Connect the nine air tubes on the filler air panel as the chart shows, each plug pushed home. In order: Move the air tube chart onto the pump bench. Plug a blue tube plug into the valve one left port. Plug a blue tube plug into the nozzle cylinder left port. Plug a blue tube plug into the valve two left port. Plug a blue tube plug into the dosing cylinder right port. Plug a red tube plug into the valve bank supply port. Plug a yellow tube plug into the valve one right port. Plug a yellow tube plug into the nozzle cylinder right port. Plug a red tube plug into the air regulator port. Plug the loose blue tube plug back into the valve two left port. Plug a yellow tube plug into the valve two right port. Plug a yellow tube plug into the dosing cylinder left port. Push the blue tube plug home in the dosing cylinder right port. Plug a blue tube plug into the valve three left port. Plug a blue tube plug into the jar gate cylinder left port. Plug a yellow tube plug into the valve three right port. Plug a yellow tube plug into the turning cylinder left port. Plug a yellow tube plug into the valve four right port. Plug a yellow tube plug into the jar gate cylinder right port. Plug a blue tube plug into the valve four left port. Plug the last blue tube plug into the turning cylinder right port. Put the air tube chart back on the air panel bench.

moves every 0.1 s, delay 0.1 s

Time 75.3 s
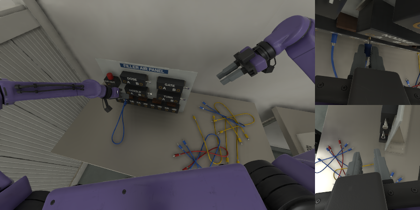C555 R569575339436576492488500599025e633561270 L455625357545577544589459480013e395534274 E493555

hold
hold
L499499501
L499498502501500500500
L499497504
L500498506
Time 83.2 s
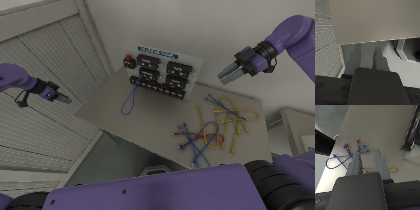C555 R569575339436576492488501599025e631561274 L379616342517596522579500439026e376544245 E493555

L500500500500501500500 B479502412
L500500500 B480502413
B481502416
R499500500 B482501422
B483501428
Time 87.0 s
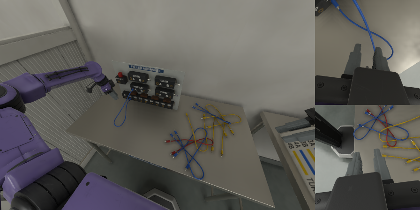C546 R607581298439579506511500599025e634557213 L431618387525596512543500410026e395548302 E520546

R496526511501458494500 L452501518
R496526512502457494500 L462501514
R497526512502457494500 L471500510
R497527513503457495500 L482500506
R498527513504457495500
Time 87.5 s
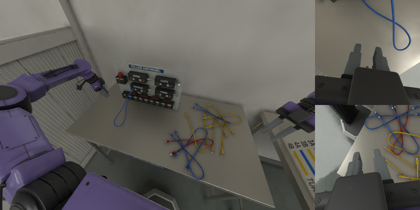C546 R606591302450583476458500591025e630548231 L414619393525596512543500410026e396552304 E520546

R498526514504457496500
R498526514505457496500
R498526515505457496500
R498526516506457497500
R499526517506457497500
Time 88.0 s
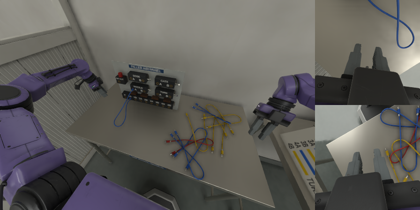C546 R605601307473587459416500554025e623544247 L411619394525596512543500410026e396552305 E520546

R499527517506457498500
R499526518506457499500
R498526518507457500500
R497526519507457501500
R497526520507457501500
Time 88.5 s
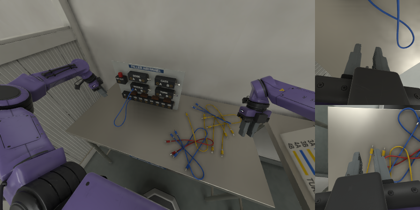C546 R604611314500591458400500501025e617543256 L411619394525596512543500410026e396552305 E520546

R497526520506457502500
R496526520506457502500
R496526521506457503500
R495526521506457503500
R495526521505457504500
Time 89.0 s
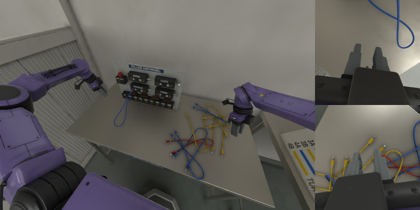C546 R603621321518594470415500448025e615545260 L411619394525596512543500410026e396552305 E520546

R494526521505457505500
R494526521504457505500
R493526521504457506500
R493526520503457506500
R492525520502457506500
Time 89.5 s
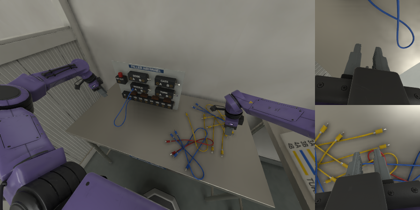C546 R601631329524596488456500410025e615549262 L411619394525596512543500410026e396552305 E520546

R492525520501457506500
R492525520501457506500
R492526520500457506500
R492526519500457507500
R491526518499457506500
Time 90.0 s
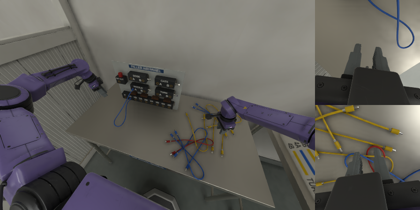C546 R598640337519598502510499401025e616555264 L411619394525596512543500410026e396552305 E520546

R491526518498458506500
R492527517498460505500
R492527516497462505500
R493528515497464504500
R493528513497465504500
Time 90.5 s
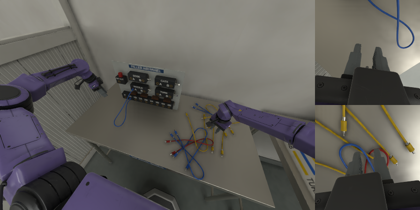C546 R595650344509599506560499420025e614562268 L411619394525596512543500410026e396552305 E520546

R493527513497467503500
R494526511497469503500
R495522510497473502500
R496518508498479502500
R497511505499486501500
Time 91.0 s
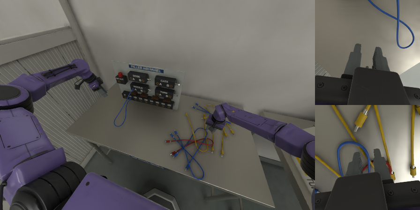C546 R592660348503600504588500452025e610570273 L411619394525596512543500410026e396552305 E520546

hold
hold
hold
R500500500
hold
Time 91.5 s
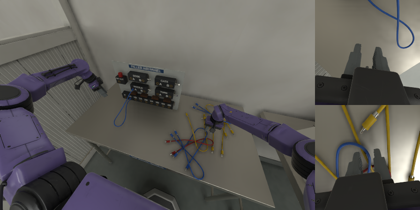C546 R591663350501600503593500463025e608572274 L411619394525596512543500410026e396552305 E520546

R500501500500500500509
R500506499
R500511498
R500516498
R500518498
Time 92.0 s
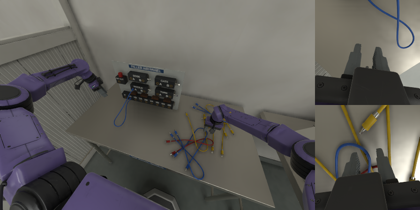C546 R591665350501600503593500463034e608573274 L411619394525596512543500410026e396552305 E520546

R500518499
R500516500
hold
R500506499
hold
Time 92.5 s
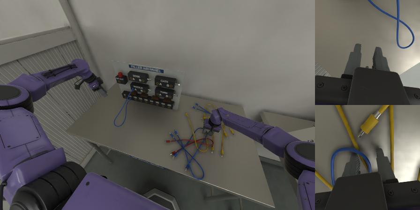C546 R591671349501600503593500463034e607577275 L411619394525596512543500410026e396552305 E520546

R500503500500500500466
hold
hold
hold
hold
